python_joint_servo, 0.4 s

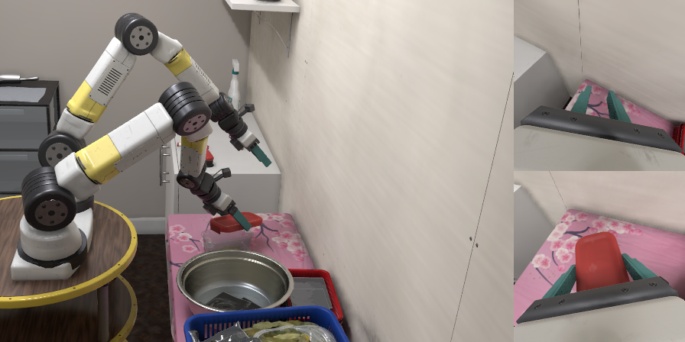R joints -13 54 29 115 50 -38 113, 603 196 103, 59 27 -76, 51 -85 9, 97. L joints -2 26 -21 111 68 1 112, 706 339 257, 64 18 -75, 28 -96 0, 36. Camera 306 -1614 1063, 18 90 -39, 98 -16 7
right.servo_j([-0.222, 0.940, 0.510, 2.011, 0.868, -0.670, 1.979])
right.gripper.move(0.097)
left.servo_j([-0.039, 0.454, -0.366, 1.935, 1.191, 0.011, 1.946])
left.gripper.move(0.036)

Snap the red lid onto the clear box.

right.servo_j([-0.349, 0.972, 0.510, 2.002, 1.089, -0.885, 2.082])
right.gripper.move(0.088)
left.servo_j([-0.037, 0.454, -0.364, 1.934, 1.191, 0.011, 1.946])
